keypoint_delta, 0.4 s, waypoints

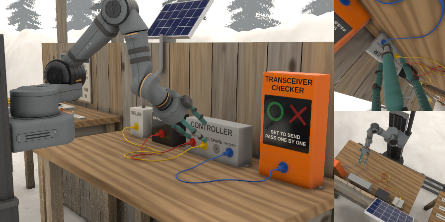R 110 302 1364, 59 61 54, -44 79 -42, 70. Base. Camera 452, 0 16 99, 100 0 0

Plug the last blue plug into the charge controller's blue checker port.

R496499496501500501500500501 B500501500
